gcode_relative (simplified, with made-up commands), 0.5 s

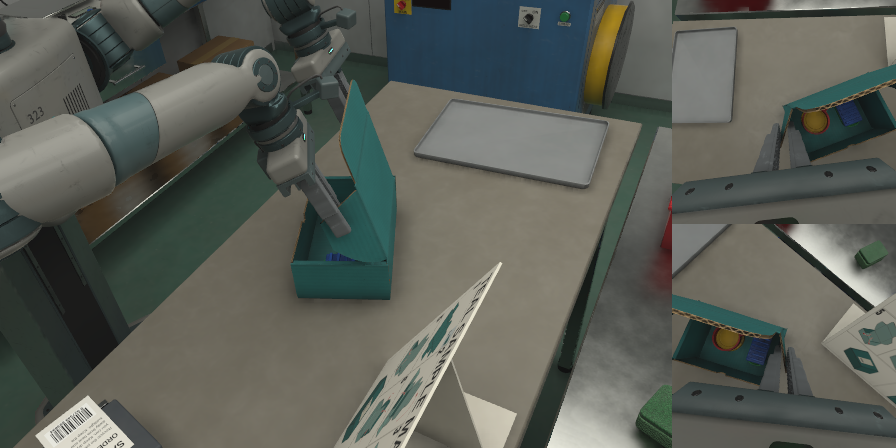R 654 -134 1020, 36 8 -93, 27 -96 2, 11. L 630 122 1022, 37 -2 -93, -12 -99 -2, 14. Base. Camera 859 -786 1580, -24 73 -64, 97 23 -10

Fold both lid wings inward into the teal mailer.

T1 G91 G1 X-7.7 Y20.1 Z-1.2 A1.8 B2.3 C-13.7 S6.8
T2 G91 G1 X-6.6 Y-26.0 Z-3.0 A-2.5 B2.2 C16.6 S8.9
